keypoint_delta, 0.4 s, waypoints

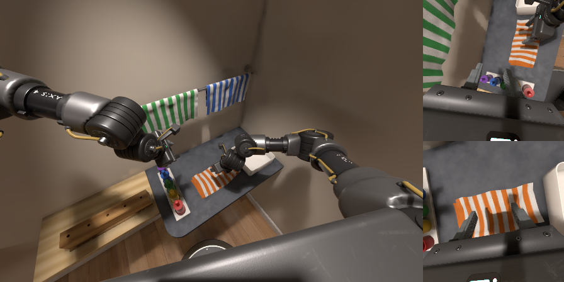R 36 665 400, -26 88 39, 83 0 56, 72. L -148 437 333, 16 82 56, 48 43 -76, 45. Base. Head -11 49. Camera 772, 0 75 66, 100 0 0

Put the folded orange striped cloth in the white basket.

R495590500500500498498499501 L500500500 B500500500
